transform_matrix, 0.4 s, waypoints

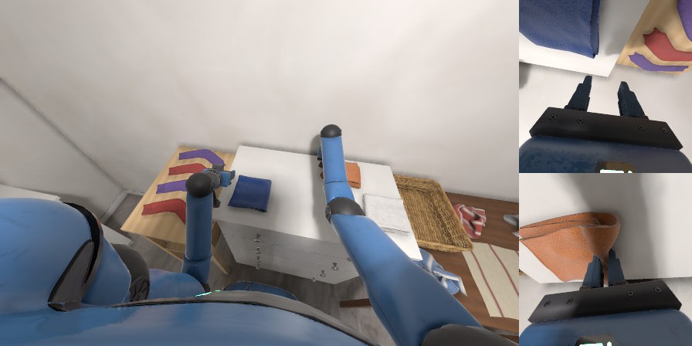R 716 -207 412, 14 -26 -96, 17 96 -23, 14. L 511 238 500, 75 0 -67, -1 100 0, 48. Base. Head 11 52. Camera 103 16 1059, 61 12 -78, 20 -98 0
right matrix: -0.975 0.173 0.136 0.716 0.134 0.957 -0.259 -0.207 -0.175 -0.234 -0.956 0.412; gripper: 0.014
left matrix: -0.665 -0.005 0.746 0.511 -0.006 1.000 0.001 0.238 -0.746 -0.004 -0.665 0.500; gripper: 0.048
base: 0.000 0.000 0.000
head: 0.200 0.900

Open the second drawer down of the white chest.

right matrix: -0.972 0.177 0.153 0.716 0.137 0.961 -0.242 -0.214 -0.189 -0.214 -0.958 0.428; gripper: 0.007
left matrix: -0.666 -0.005 0.746 0.512 -0.006 1.000 0.002 0.238 -0.746 -0.003 -0.666 0.500
